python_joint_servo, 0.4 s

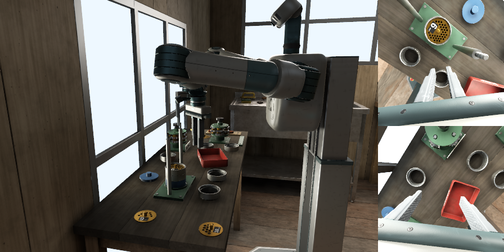R joints 111 47 -115 123 -82 75 -41, 503 -235 1003, -1 1 -100, -92 -38 0, 100. L joints 101 25 -104 130 -88 77 -39, 428 65 978, 0 0 -100, 61 -79 0, 28. Torso joints 731. Base. Camera 324 1200 1323, 12 -97 -23, -99 -12 -1
right.servo_j([1.946, 0.824, -2.008, 2.145, -1.434, 1.302, -0.718])
right.gripper.move(0.100)
left.servo_j([1.764, 0.438, -1.815, 2.263, -1.540, 1.340, -0.683])
left.gripper.move(0.028)
torso.move(0.731)
base.move(0.000, 0.000, 0.000)

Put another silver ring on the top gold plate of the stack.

right.servo_j([1.955, 0.872, -2.014, 2.108, -1.429, 1.327, -0.800])
left.servo_j([1.763, 0.421, -1.810, 2.261, -1.539, 1.339, -0.670])
